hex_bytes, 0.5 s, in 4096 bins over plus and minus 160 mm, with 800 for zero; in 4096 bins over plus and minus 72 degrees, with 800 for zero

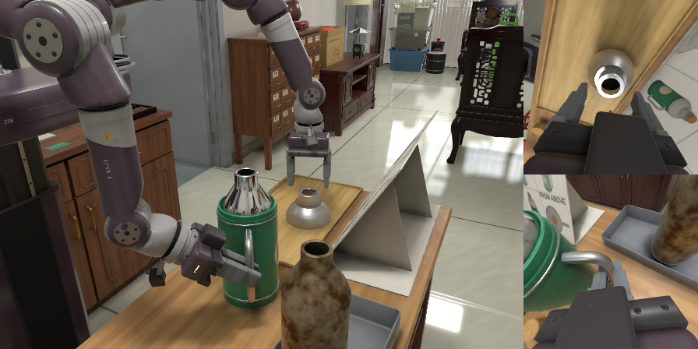R -33 451 602, 80 58 16, 18 3 -98, 13. L 105 451 975, 1 100 0, 98 -1 -21, 77. Base. Camera 565, -1 40 91, 100 3 0

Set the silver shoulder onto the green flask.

800800800800800800FFF81A7ED97A8008008002E4800800800
